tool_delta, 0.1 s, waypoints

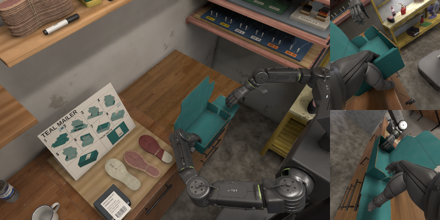R 414 1065 870, -9 100 3, -87 -7 -49, 81, tips 17 -18 101, 20 91 102, 4 91 107, -12 92 100, -27 89 85. L 175 1154 638, 17 98 -13, -66 2 -75, 46, tips 12 -10 104, 18 -70 106, 3 -67 105, -10 -68 103, -25 -70 92. Base. Camera 2082, 1 79 61, 100 -1 0

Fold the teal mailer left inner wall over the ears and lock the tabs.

R514456516500505503500t500500500i501506498m500506498r499506498l499503498 L504501489501502500532t501518500i500484500m500480500r500484500l502486496 B501500500
